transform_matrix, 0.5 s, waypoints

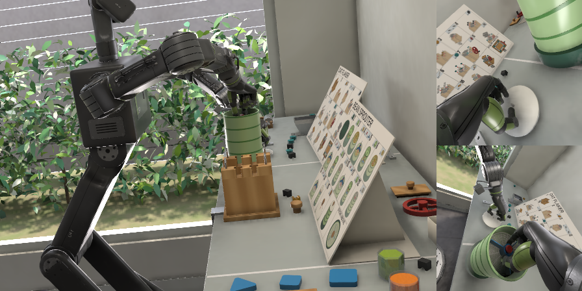R 412 13 195, -1 0 -100, 46 89 -1, 13, tips 14 26 124, 15 65 125, 7 44 67, -10 41 60, -22 40 54. L 450 217 26, 6 -4 -100, -87 50 -7, 14, tips 18 -26 106, 17 -67 107, 6 -43 74, -10 -40 66, -22 -39 60. Base. Camera 488 -1761 583, -9 96 -26, 99 6 -13
right matrix: -0.886 0.464 -0.007 0.412 0.464 0.886 -0.003 0.013 0.004 -0.006 -1.000 0.195; gripper: 0.013; thumb: 0.014 0.026 0.124; index: 0.015 0.065 0.125; middle: 0.007 0.044 0.067; ring: -0.010 0.041 0.060; little: -0.022 0.040 0.054
left matrix: -0.498 -0.865 0.059 0.450 -0.867 0.496 -0.044 0.217 0.009 -0.073 -0.997 0.026; gripper: 0.014; thumb: 0.018 -0.026 0.106; index: 0.017 -0.067 0.107; middle: 0.006 -0.043 0.074; ring: -0.010 -0.040 0.066; little: -0.022 -0.039 0.060
base: 0.000 0.000 0.000

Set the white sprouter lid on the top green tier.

right matrix: -0.886 0.464 -0.007 0.412 0.464 0.886 -0.003 0.013 0.005 -0.006 -1.000 0.195; gripper: 0.000; thumb: 0.016 0.031 0.123; index: 0.015 0.060 0.124; middle: 0.007 0.044 0.066; ring: -0.010 0.041 0.059; little: -0.021 0.040 0.054
left matrix: -0.500 -0.864 0.058 0.449 -0.866 0.498 -0.044 0.217 0.009 -0.073 -0.997 0.011; index: 0.017 -0.067 0.108; middle: 0.005 -0.043 0.074; ring: -0.010 -0.041 0.067; little: -0.021 -0.039 0.060
